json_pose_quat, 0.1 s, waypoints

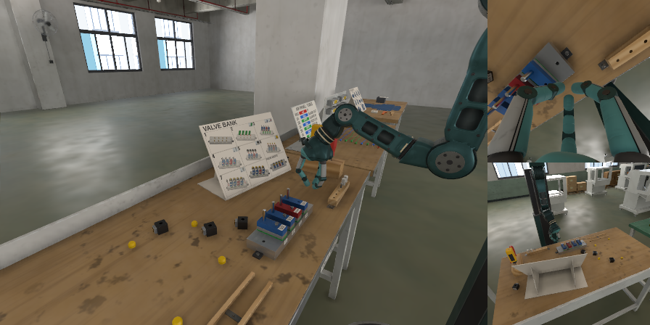R 413 -17 117, 1 0 -100, -96 -29 -1, 13, tips 0 -16 151, 12 7 151, -13 7 151. Base. Camera 223 733 493, 49 -79 -38, -85 -53 1
{"arm": {"position": [0.413, -0.017, 0.117], "rotation": [0.004, -0.803, 0.597, -0.002], "gripper": 0.013, "thumb": [0.000, -0.016, 0.151], "index": [0.012, 0.007, 0.151], "middle": [-0.013, 0.007, 0.151]}, "base": [0.000, 0.000, 0.000]}

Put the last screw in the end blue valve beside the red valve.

{"arm": {"position": [0.382, -0.121, 0.115], "rotation": [0.000, -0.679, 0.734, -0.001], "gripper": 0.020, "thumb": [0.000, -0.019, 0.153], "index": [0.016, 0.009, 0.152], "middle": [-0.016, 0.009, 0.152]}}
